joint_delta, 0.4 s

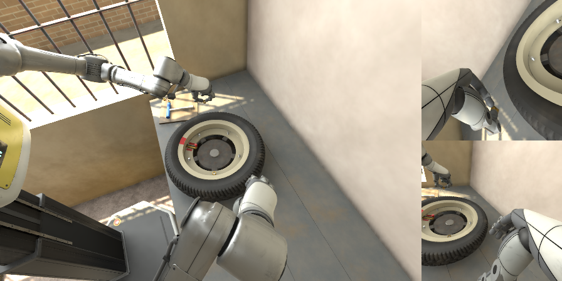R joints 16 39 -2 116 66 -85 8, 567 -288 256, -17 30 -94, 87 50 0, 80, tips 11 2 134, 25 99 135, 7 99 135, -11 100 131. L joints 30 38 -48 103 15 -69 34, 656 215 144, 8 24 -97, -94 35 1, 0, tips 18 -40 122, 19 -63 123, 7 -49 70, -11 -45 61. Torso joints 887. Base. Camera 481 -449 768, 15 58 -80, 91 -40 -12

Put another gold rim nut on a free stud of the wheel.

R500500501500501500500499t500501500i500500500m500500500r500500500 L606438414421618611334500t500495498i501503498m500501500r500500501 B500500500
